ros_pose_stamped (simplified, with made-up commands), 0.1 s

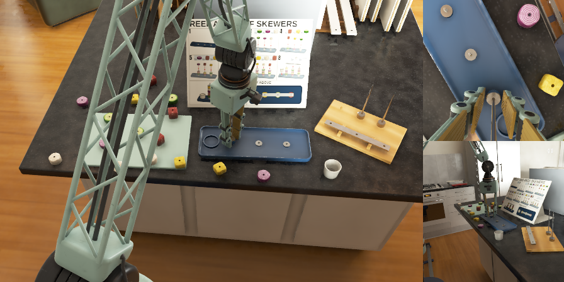R 634 -234 42, 0 0 -100, -83 56 0, 34. Camera -220 -251 1018, 65 6 -76, 9 -100 -1
pose: {position: {x: 0.6339, y: -0.2344, z: 0.0419}, orientation: {x: -0.467, y: 0.884, z: 0.002, w: 0.000}}
gripper: {position: 0.0337}

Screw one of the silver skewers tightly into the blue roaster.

pose: {position: {x: 0.6338, y: -0.2344, z: 0.0420}, orientation: {x: -0.610, y: 0.792, z: 0.000, w: 0.002}}
